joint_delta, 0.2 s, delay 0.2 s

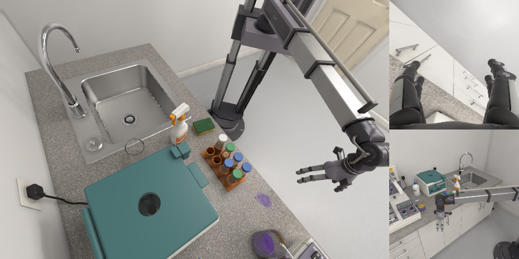R joints -16 197 238 0 -90 -74, 931 248 979, 0 0 -100, 0 100 0, 126, tips 18 -74 147, 18 74 147, -18 74 147, -18 -74 147. Torso joints 895. Camera 1258 -265 1622, -56 -2 -83, -20 97 11

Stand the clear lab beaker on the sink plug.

T547
